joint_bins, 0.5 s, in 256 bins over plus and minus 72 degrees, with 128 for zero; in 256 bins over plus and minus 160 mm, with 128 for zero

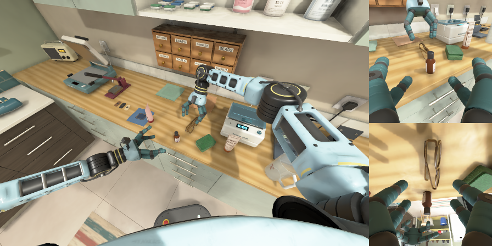R joints 85 21 -98 51 -63 87 -18, 552 -125 85, -31 30 -90, -71 -70 1, 68, tips 19 -43 131, 19 42 131, -19 42 131, -19 -42 131. L joints 55 67 -98 116 -144 -20 -71, 433 64 92, 40 -90 -18, -91 -41 0, 112, tips 19 71 129, 19 -71 129, -19 -39 131, -19 39 131. Torso joints 699. Camera 140 -21 574, 61 -9 -79, -16 -99 0

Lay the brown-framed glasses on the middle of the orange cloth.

128 127 128 127 128 128 128 157 128 128 128 128 128 128 128 128 128 128 128 128 128 128 128 128 128 128 128 255 128 128 128 128 128 128 128 128 128 128 128 128 128
